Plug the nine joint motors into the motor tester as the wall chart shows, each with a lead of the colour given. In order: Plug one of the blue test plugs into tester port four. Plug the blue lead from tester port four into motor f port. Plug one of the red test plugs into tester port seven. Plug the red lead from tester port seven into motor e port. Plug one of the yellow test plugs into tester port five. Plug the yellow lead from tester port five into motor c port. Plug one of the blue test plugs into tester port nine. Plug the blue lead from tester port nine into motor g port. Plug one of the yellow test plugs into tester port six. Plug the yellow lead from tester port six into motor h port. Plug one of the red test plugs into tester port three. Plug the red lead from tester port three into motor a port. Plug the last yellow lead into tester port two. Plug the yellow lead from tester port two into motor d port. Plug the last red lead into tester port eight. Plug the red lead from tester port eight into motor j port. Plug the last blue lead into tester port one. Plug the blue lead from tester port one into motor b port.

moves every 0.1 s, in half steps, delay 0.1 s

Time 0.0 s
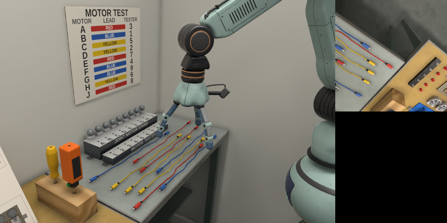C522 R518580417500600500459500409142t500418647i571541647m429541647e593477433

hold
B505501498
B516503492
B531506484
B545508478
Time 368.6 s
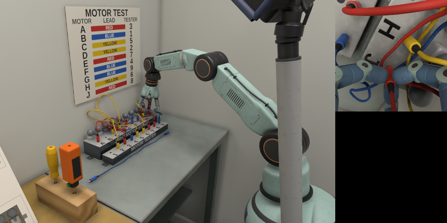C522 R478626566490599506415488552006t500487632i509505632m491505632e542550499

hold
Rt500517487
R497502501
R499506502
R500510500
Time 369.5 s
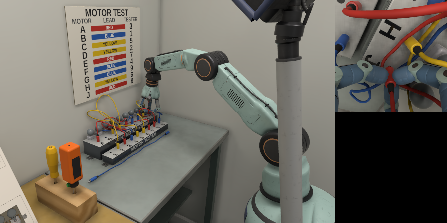C522 R479627566489599506415487552006t500487632i509505632m491506632e542550498

R498524499
R499520502
R499518502
hold
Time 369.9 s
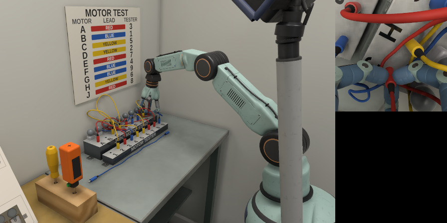C522 R479628566489599506415487552006t500488631i509505632m491506632e542550498

hold
R500512500t500516488i480488481
R500506500t500511493i487492488m513492488
R500500500t500500499i499499497m501499497
R500492500t500493501i507504500m493504500
R503474499t500492501i509505501m491505501
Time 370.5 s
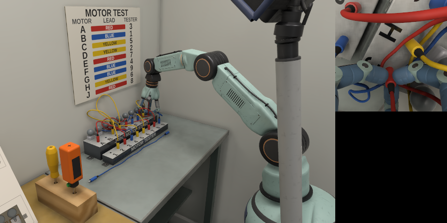C522 R479628566489599506415488552007t500487632i509505632m490506631e542550498

R506458496502502501500t500493501i509505501m492505501
R514450489500508500500t500498500i507504501m496502501
R526444483497514496500m500500501
R544442472495522493500i503502501
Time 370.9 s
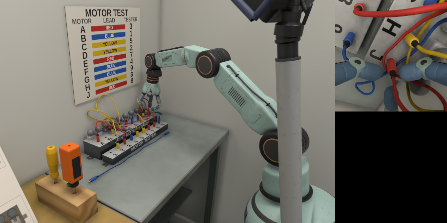C522 R480621565489599507417488554025t500479633i518510632m482511632e544546496

R562450459493530492500i501501501
R569466444493534492500i498499500
R560488435493536492500i497498500
R521502424491536491500
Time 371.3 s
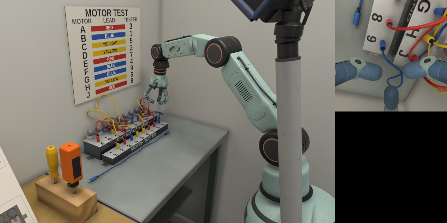C522 R492610556495600504429494570026t500480632i520512633m483510633e551533489

R480510413490534493500
R455512408490534493500
R448512409489532495500
R446514408489532495500
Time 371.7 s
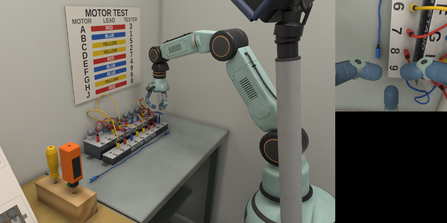C522 R491611538501600499450501587024t500480632i518510633m483510633e552528480

R447514411491532496500
R446512408490534497500
R446512408489534499500
R447512411489532499500
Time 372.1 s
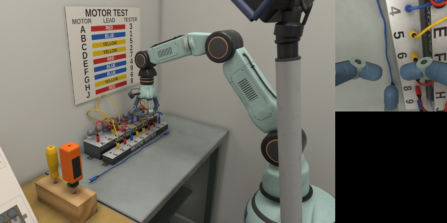C522 R478614515503600491476510597024t500480632i518510633m483510633e546529474

R446512410489532499500
R447512411488532501500
R447512411488532501500
R448512409490532502500
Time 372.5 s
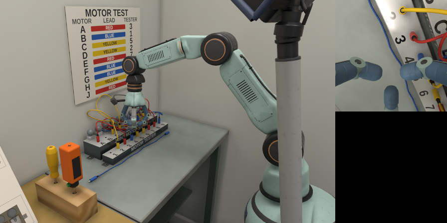C522 R468617497500599484497516599024t500480632i518510633m483510633e543530471

R447514411490532502500
R447512411490532502500
R447512411489534504500
R450514410489534504500
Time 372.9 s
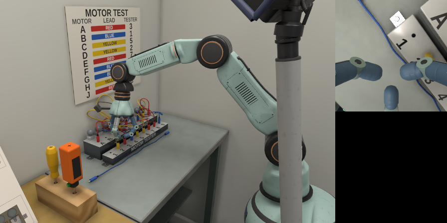C522 R457619477495597478522523595024t500480632i518510633m483510633e538532465

R450518410489532504500
R455536423490532506500
R464554441492530507500
R479554461493524505500
